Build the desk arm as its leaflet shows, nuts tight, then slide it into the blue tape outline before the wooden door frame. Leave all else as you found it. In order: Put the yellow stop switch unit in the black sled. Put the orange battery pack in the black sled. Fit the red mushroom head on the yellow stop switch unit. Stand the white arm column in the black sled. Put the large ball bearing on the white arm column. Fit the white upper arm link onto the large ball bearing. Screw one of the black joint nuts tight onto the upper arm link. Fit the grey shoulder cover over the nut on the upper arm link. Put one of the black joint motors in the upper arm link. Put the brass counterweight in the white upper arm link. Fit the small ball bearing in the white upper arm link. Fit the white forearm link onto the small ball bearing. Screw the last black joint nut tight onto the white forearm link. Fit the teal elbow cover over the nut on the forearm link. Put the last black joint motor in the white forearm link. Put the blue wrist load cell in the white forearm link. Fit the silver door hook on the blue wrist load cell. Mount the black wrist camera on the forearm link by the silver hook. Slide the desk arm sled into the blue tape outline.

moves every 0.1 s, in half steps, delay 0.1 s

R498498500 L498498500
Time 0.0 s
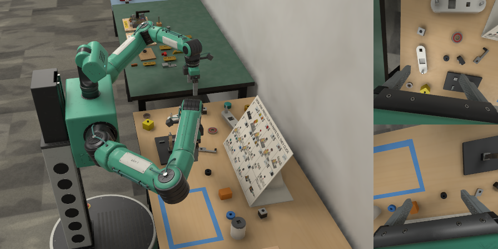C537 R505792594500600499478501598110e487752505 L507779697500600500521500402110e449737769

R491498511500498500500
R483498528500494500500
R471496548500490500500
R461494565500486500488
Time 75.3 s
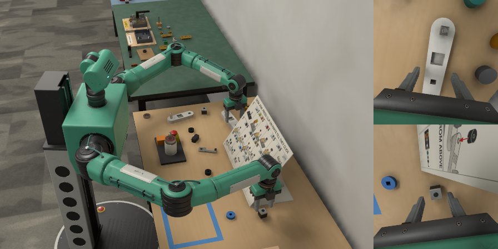C537 R575820541500600500594500534051e492761499 L561824694500600500593500537071e486758750

hold
L498506500
L498520498
L498526496
L498522498
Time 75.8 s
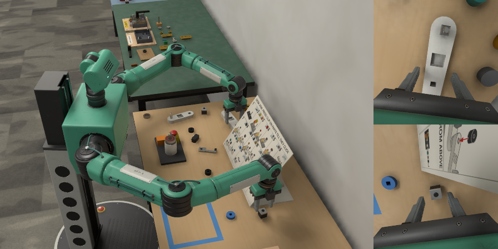C537 R575820541500600500594500534051e492761499 L561828693500600500593500537071e486760750

L498516500502498500500e507504493
L498510500e504498496
L498506498500500498500
hold
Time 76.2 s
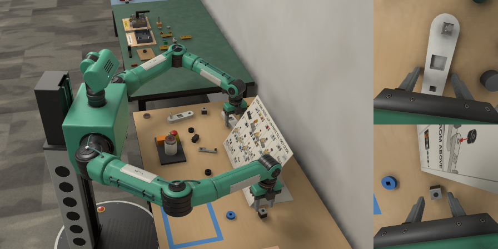C537 R575820541500600500594500534051e492761499 L561831693500600500593500537071e486760749

hold
L498496500500500500460
L498496500500500500460
L498498498500500500460
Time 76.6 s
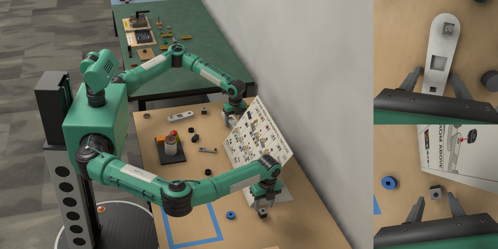C537 R575820541500600500594500534051e492761499 L561831693500600500593500537058e486760750

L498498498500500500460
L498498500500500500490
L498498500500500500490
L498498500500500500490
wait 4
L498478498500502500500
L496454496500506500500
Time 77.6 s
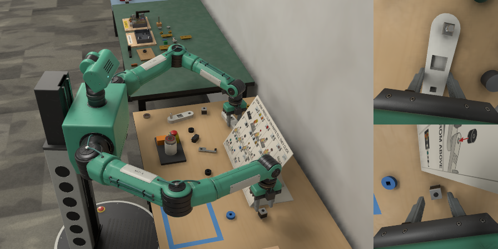C537 R575820541500600500594500534051e492761499 L561831693500600500593500537048e486760750

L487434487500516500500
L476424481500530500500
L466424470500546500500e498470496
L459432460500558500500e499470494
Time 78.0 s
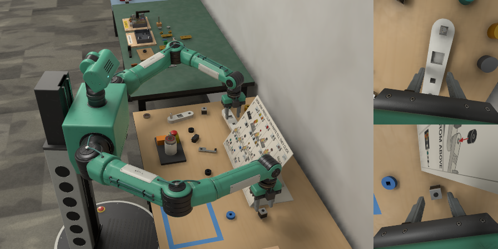C537 R575820541500600500594500534051e492761499 L557817690501600500598499520049e485756750

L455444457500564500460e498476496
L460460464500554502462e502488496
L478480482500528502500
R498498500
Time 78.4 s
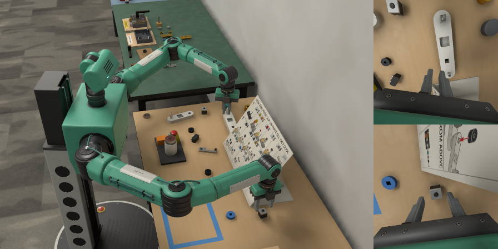C537 R575820541500600500594500534051e492761499 L548806682500600500597500478000e483751750

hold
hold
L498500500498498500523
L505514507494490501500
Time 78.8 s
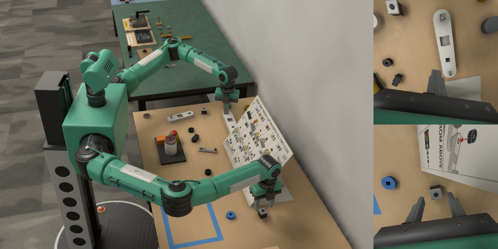C537 R575820541500600500594500534051e492761499 L549806682500600500598500478000e483751750

L516530514486480502540
L520542518482474502540
L523546522480470500528
L525546521480470500500
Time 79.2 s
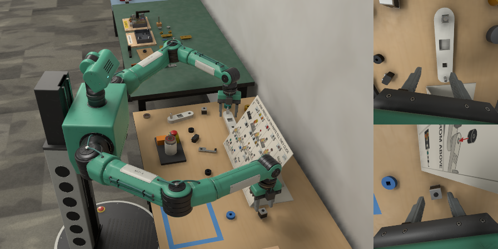C537 R575820541500600500594500534051e492761499 L552814685499599489600500494072e482755753

L522542520480472498500
L518534514484478498500
L511522511490484497500
L504508504496492498500
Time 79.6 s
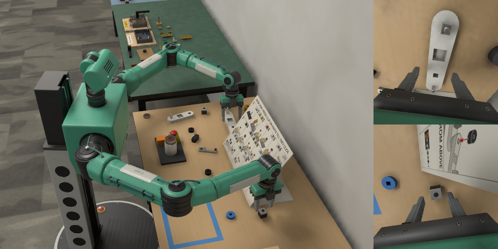C537 R575820542500600500594500534051e492761499 L558823690504597475599500514072e478763757

L500500500
hold
hold
L498514498
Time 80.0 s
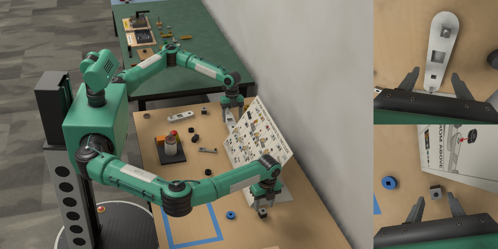C537 R575820541500600500594500534051e492761499 L558823690504597475599500515072e478763757

L496528498e504508498
L496528498498500500500e504508498
L498520498e506506495
L498514500
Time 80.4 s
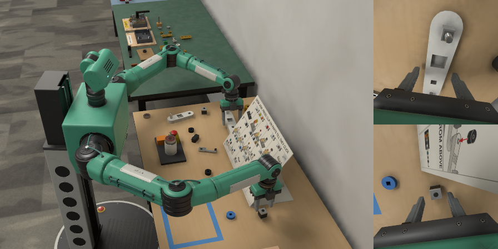C537 R575820542500600500594500534051e492761499 L558830690504596474599500515072e479765757

L500506500
L498502500
hold
hold
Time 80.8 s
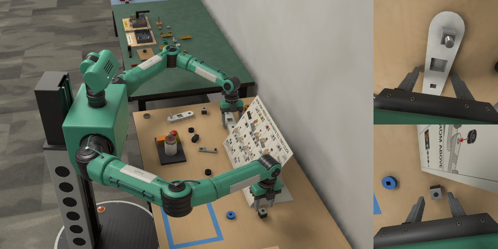C537 R575820541500600500594500534051e491761499 L558831690504596474599500515072e479765757

L498498498500500498460
L498498498500500498460
L498498500502500500460
L498498500502500500460
L498498500500500500490
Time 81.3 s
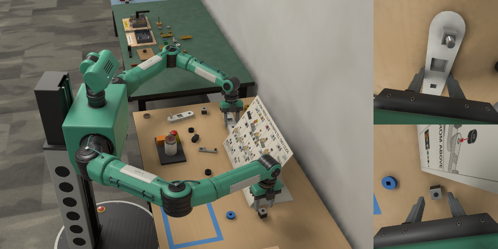C537 R575820541500600500594500534051e491761499 L558831690504596474599500515048e478765757

L498498500500500500490
L498498498502500500490
L498498498
hold
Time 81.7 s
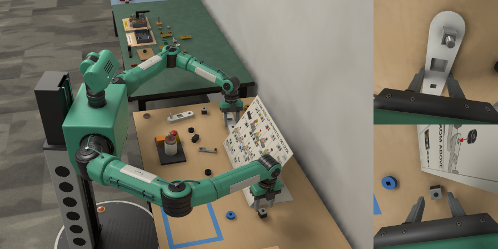C537 R575820541500600500594500534051e492761499 L558831690505596474599499515048e478765757

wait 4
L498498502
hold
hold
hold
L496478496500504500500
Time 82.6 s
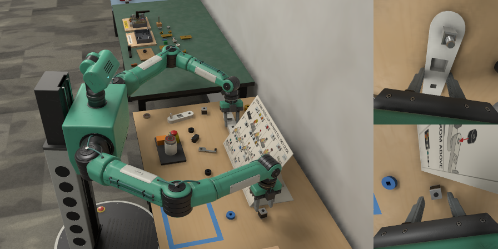C537 R575820541500600500594500534051e491761499 L558831690504596474599500515048e478765757

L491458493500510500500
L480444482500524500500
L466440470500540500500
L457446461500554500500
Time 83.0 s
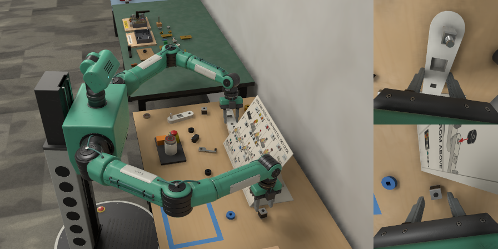C537 R575820542500600500594500534051e491761499 L555822687501596474600499501049e478762757

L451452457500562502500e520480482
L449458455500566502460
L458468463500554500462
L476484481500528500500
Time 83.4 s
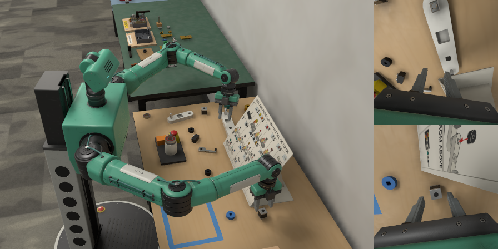C537 R575820541500600500594500534051e492761499 L544812678489597476590500456025e481759754

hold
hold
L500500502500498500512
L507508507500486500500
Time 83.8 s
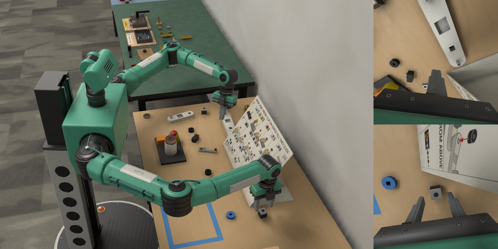C537 R575820542500600500594500534051e492760499 L543811677487596477586500450000e481759754

L514516515500472500540
L518522520500464500540
L520524520500462500539
L522522520500462500500
